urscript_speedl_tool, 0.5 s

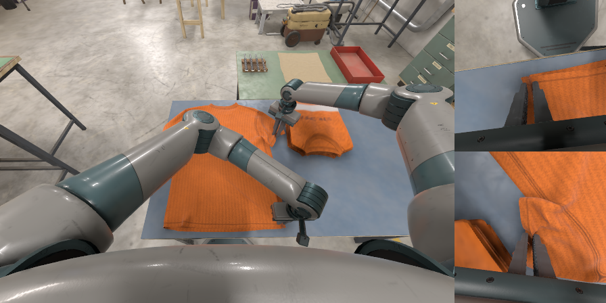R 247 687 546, 0 100 0, -73 0 68, 11. L 204 687 130, 0 100 0, -100 0 -1, 11. Base. Head 0 57. Camera 1501, 0 84 54, 100 0 0

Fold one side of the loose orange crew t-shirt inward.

speedl(in_tool([-0.001, 0.006, 0.000, 0.00, 0.00, 0.00]), a=5) # right
rq_move(253) # right
speedl(in_tool([0.000, 0.004, 0.000, 0.00, 0.00, 0.00]), a=5) # left
rq_move(251) # left
set_base([0.000, 0.000, 0.000])
set_head([0.00, 0.00])
